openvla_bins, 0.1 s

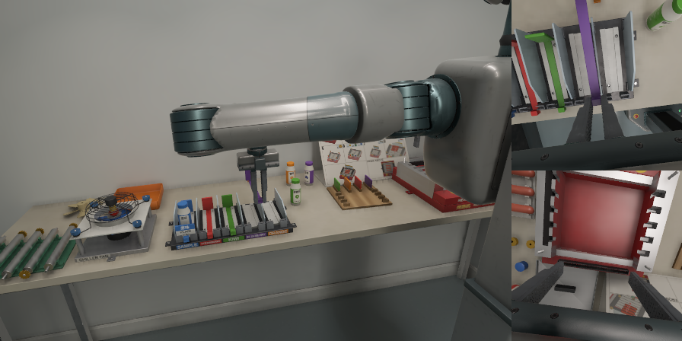R 761 -121 1327, 6 93 38, -98 12 -14, 128. L 14 96 1025, 5 92 38, 98 -12 15, 17. Base. Camera 601, -6 -92 -38

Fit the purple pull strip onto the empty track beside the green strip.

128 128 128 128 128 128 255 125 138 121 128 128 128 0 128 128 128
